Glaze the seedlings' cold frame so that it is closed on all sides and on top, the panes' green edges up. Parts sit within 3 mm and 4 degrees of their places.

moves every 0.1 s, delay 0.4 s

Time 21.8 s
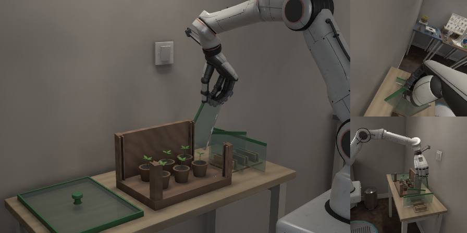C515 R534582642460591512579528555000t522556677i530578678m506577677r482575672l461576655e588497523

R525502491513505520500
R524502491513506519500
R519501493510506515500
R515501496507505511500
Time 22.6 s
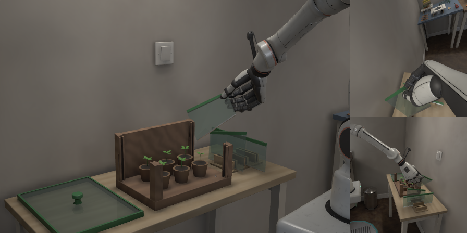C515 R549580637425550542564544563000t522556677i530578678m506577677r482575672l461576655e606487500

R522503493514509514500
R521503493515509513500
R520503493516510511500
R519502494516510509500
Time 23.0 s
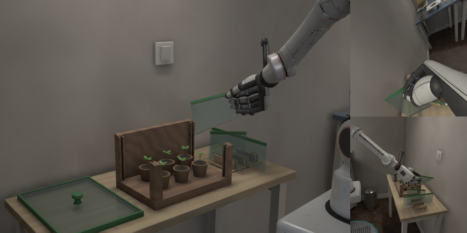C515 R555580636422529555562545564000t522556677i530578678m506577677r482575672l461576655e607487498

R519502494516509506500
R519502494517508504500
R518502494517508502500
R518502495518508500500
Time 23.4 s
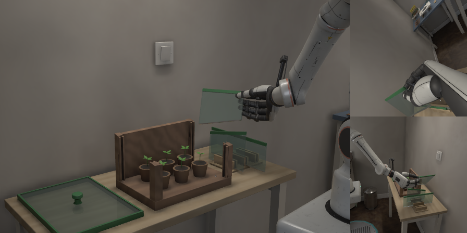C515 R563580634427505568564541565000t522556677i530578678m506577677r482575672l461576655e605488504

R518501496518508497500
R518502496518508495500
R518502496518507492500
R518504496518507490500
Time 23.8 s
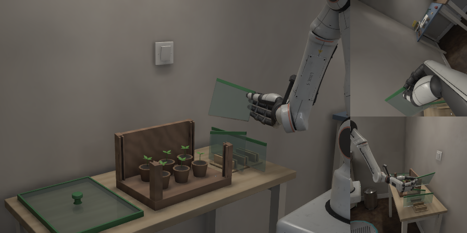C515 R572580631436486575571527565000t522556677i530578678m506577677r482575672l461576655e601493519

R520509496515507490500t500529488
R519515496509506491500
R516522496503504494500
R510527498498502498500
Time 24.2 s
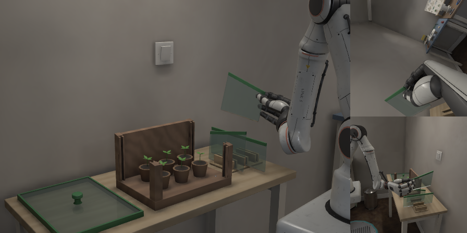C515 R581580629442474577579502561000t522556677i530578678m506577677r482575672l461576655e598503536

R505531499495501499500
R502532499494501499500
R501531499495500500500
R500530500495500500500
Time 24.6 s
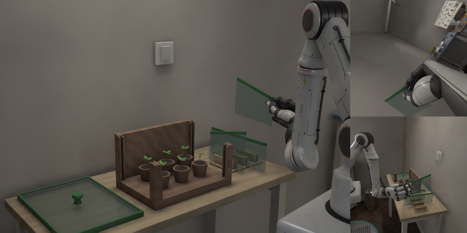C515 R588588627444474579583486555000t521556677i530578678m506577677r482575672l461576655e599512548

R500525500496500499500
R500517499497500499500
R501509499
R500502499499500500500
